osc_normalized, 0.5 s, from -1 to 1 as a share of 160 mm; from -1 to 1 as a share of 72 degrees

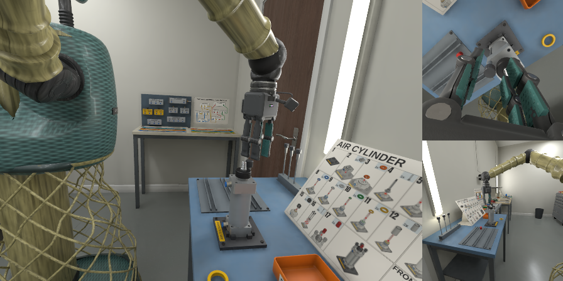R 670 -395 244, 0 0 -100, -82 -58 0, 36. Base. Camera 471 -862 376, 16 96 -22, 99 -15 6

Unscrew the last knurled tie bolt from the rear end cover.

[-0.003, -0.004, -0.037, 0.001, -0.001, -0.003, 0.35, 0.000, 0.000, 0.000]
